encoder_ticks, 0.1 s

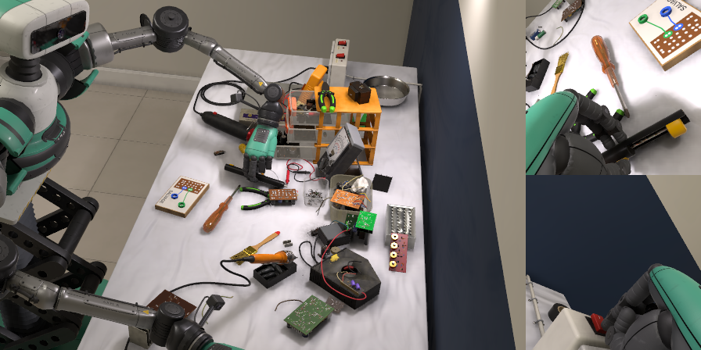R joints 88 68 -92 77 -14 -37 111, 714 -547 111, 63 -33 -71, 62 -33 71, 0, tips 21 44 80, 17 48 124, 6 44 74, -10 40 66, -22 39 59. L joints 112 43 -122 68 -35 67 84, 575 222 25, 0 1 -100, 19 98 1, 16, tips 15 -29 125, 24 -59 125, 6 -61 125, -10 -42 58, -22 -41 53. Torso joints 153. Base. Camera 787 -1329 1181, -10 80 -59, 99 15 4
3046,2827,996,2925,1891,1622,3308,0,21,44,80,17,48,124,6,44,74,-10,40,66,-22,39,59,3321,2534,665,2820,1655,2811,3006,16,15,-29,125,24,-59,125,6,-61,125,-10,-42,58,-22,-41,53,153,0,0,2048

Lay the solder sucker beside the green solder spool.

3045,2824,995,2920,1890,1624,3309,0,21,44,80,17,47,125,6,43,74,-10,40,66,-22,39,59,3312,2530,666,2816,1655,2807,3002,1,16,-36,123,23,-55,124,6,-59,124,-10,-42,57,-22,-41,53,153,0,0,2048
